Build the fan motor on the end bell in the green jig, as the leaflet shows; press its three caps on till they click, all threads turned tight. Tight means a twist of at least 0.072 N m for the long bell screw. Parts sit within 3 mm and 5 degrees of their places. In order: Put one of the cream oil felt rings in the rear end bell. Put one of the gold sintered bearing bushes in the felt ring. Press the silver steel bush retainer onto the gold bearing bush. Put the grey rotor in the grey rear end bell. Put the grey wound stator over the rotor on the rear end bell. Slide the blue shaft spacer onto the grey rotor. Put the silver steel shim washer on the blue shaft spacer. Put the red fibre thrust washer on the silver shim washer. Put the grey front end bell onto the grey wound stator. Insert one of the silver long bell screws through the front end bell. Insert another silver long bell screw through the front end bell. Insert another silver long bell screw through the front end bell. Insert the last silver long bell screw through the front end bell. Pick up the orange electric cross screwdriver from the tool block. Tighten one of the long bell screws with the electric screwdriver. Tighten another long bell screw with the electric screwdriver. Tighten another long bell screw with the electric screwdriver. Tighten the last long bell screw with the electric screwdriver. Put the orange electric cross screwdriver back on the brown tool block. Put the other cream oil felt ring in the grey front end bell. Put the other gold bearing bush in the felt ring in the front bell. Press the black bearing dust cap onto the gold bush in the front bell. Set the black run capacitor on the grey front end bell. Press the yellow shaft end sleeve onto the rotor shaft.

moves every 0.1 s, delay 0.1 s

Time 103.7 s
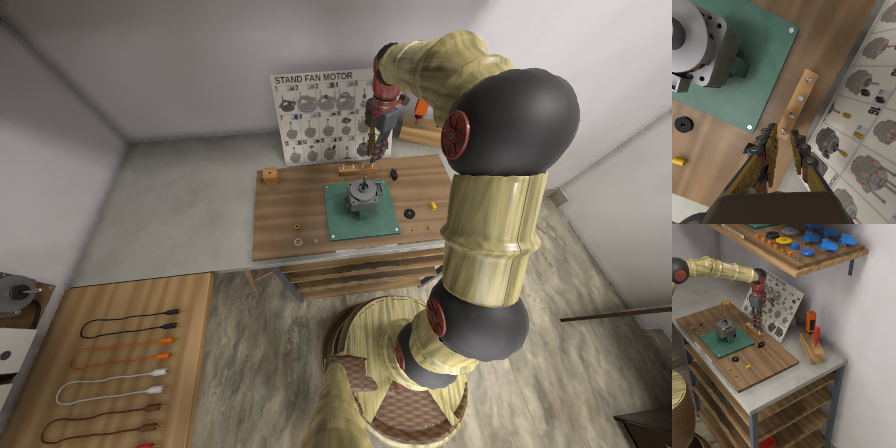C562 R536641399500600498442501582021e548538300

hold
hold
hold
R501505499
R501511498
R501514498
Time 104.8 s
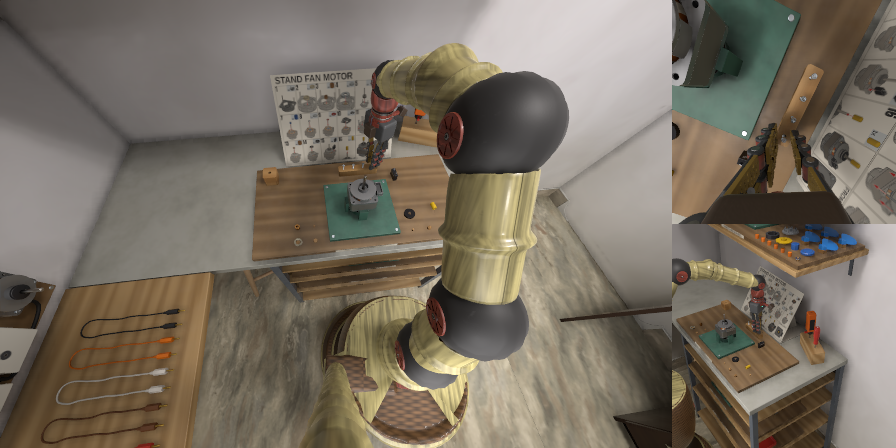C561 R536649399500600499443500582021e548540302

hold
hold
hold
hold
hold
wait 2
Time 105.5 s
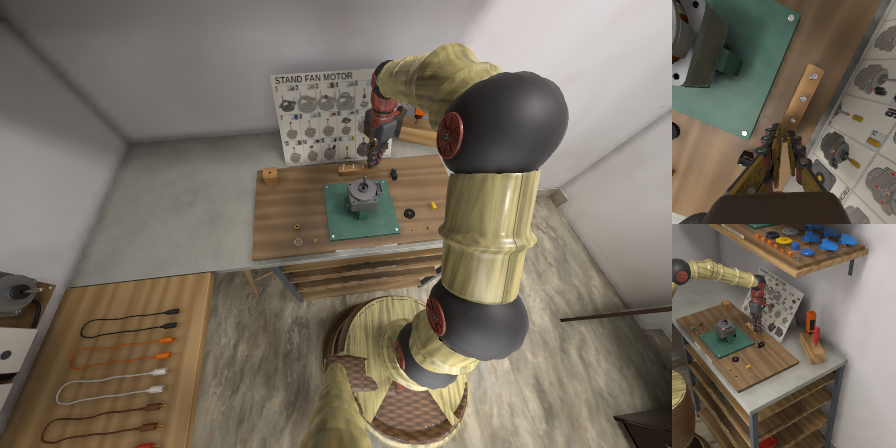C561 R536649399500600499443501582009e548540302

hold
hold
hold
hold
R501490499
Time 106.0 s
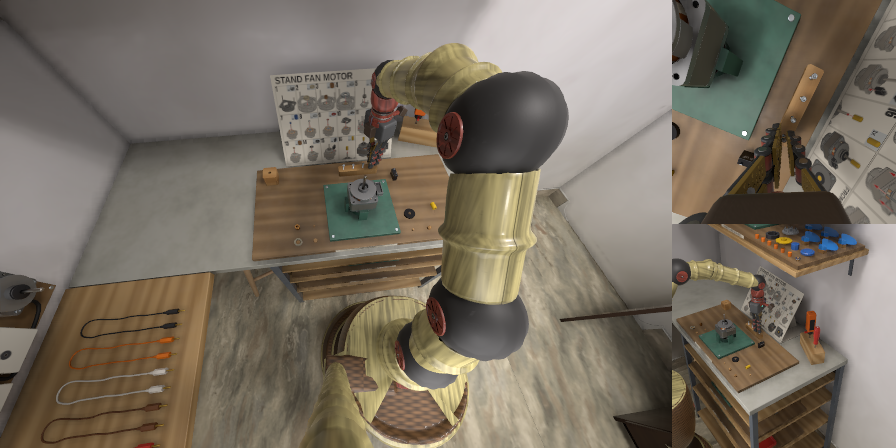C561 R536649399500600499443501582007e548540302

R501479498
R501467496500504500500
R502462493500508500500
R504460483500513500500
R506463472500517500500
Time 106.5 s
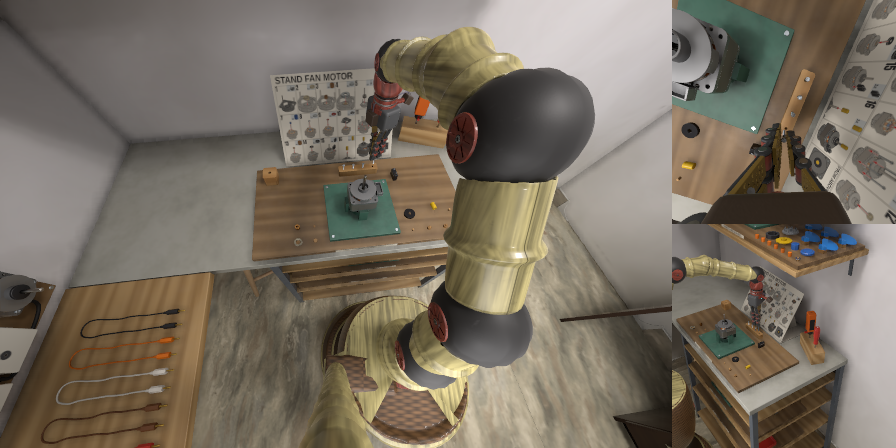C561 R537636397500600500450500587007e549537297

R508470462499520500500
R509476458499520500500
R509481455499520500500
R508483452499520500500
R505485454499520500500
